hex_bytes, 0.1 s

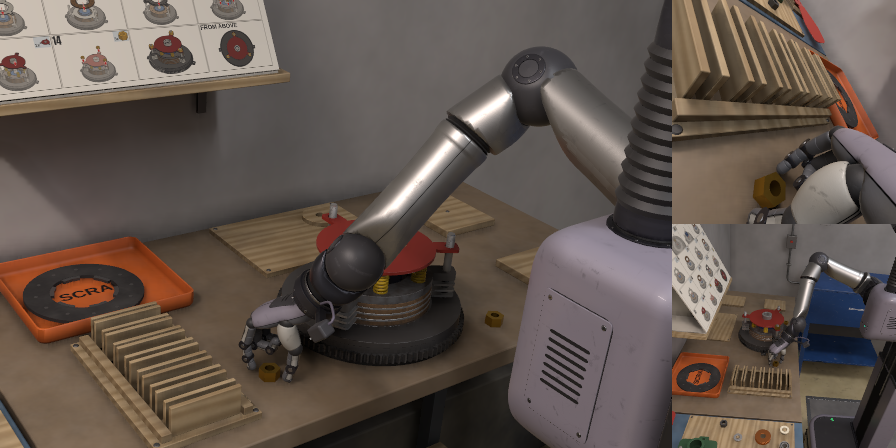R -34 663 998, -1 100 0, -92 -1 40, 24, tips 12 14 105, 13 65 105, 6 36 62, -8 34 56. Base. Camera 676, 3 41 91, 100 -8 0

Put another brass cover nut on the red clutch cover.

800800800800800800D1A8008008008007F3800800800800800800800800800800
